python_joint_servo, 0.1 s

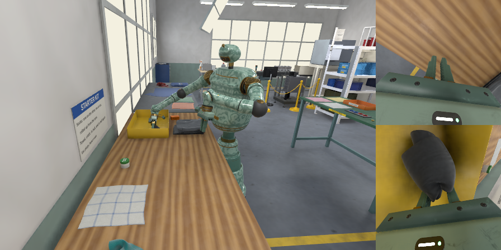R joints 48 45 -60 53 130 -56 -165, 563 -333 834, 37 57 -73, 24 70 67, 33. L joints 75 54 -72 118 110 -113 98, 439 240 1040, 17 0 -99, -1 -100 0, 12. Torso joints 395. Base. Camera 1111 1200 1518, -47 -80 -36, -87 50 2
right.servo_j([0.837, 0.779, -1.053, 0.917, 2.263, -0.979, -2.888])
right.gripper.move(0.033)
left.servo_j([1.306, 0.945, -1.253, 2.068, 1.914, -1.980, 1.713])
left.gripper.move(0.012)
torso.move(0.395)
base.move(0.000, 0.000, 0.000)

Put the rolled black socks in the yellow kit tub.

right.servo_j([0.842, 0.783, -1.060, 0.940, 2.249, -0.967, -2.866])
